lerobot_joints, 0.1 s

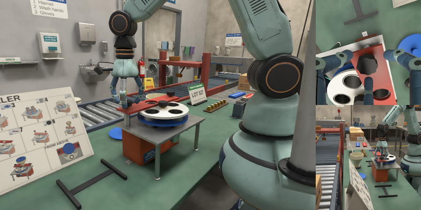R joints -15 16 110 -2 49 79, 429 115 244, 0 0 -100, 46 -89 0, 62, tips 0 -39 146, 33 19 146, -34 20 146. Torso joints 311. Base. Camera 59 625 426, 41 -86 -30, -90 -44 2
{"j1.pos": -15.1, "j2.pos": 16.4, "j3.pos": 110.0, "j4.pos": -2.0, "j5.pos": 48.8, "j6.pos": 79.3, "grip.pos": 43, "thumb_x.pos": 0.0, "thumb_y.pos": -38.6, "thumb_z.pos": 146.0, "index_x.pos": 33.2, "index_y.pos": 19.1, "index_z.pos": 146.2, "middle_x.pos": -34.1, "middle_y.pos": 20.2, "middle_z.pos": 146.3, "t1.pos": 311.0, "forward.pos": 0.0, "left.pos": 0.0, "turn_left.pos": 0.0}

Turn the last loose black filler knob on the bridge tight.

{"j1.pos": -15.2, "j2.pos": 16.3, "j3.pos": 110.1, "j4.pos": -2.1, "j5.pos": 48.7, "j6.pos": 51.9, "grip.pos": 43, "thumb_x.pos": 0.0, "thumb_y.pos": -39.3, "thumb_z.pos": 145.9, "index_x.pos": 33.4, "index_y.pos": 19.3, "index_z.pos": 146.3, "middle_x.pos": -34.2, "middle_y.pos": 20.2, "middle_z.pos": 146.4, "t1.pos": 311.0, "forward.pos": 0.0, "left.pos": 0.0, "turn_left.pos": 0.0}
